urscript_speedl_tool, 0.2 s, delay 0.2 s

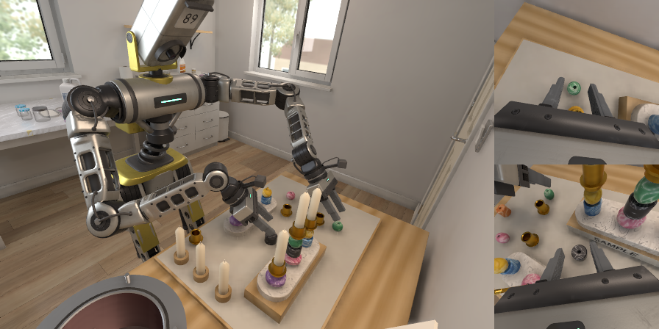R 96 475 545, 72 69 0, 0 0 -100, 49. L 318 476 618, 56 73 -39, -56 -1 -83, 46. Base. Camera 1372, 4 47 88, 100 -7 0

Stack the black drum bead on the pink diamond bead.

speedl(in_tool([-0.051, 0.000, 0.071, 0.00, 0.00, 0.00]), a=5) # right
rq_move(141) # right
speedl(in_tool([0.000, 0.000, 0.000, 0.00, 0.00, 0.00]), a=5) # left
rq_move(148) # left
set_base([0.000, 0.000, 0.00])
